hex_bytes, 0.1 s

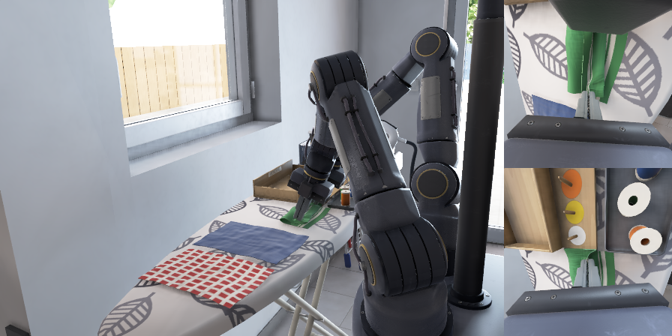R 171 447 1249, -32 93 18, 81 37 -45, 2. L 108 448 1131, -33 93 18, 81 37 -45, 2. Base. Camera 1399, -1 26 96, 100 5 0

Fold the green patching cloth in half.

80280880A80B7FB801FFF80280780B800800800FFF800800800
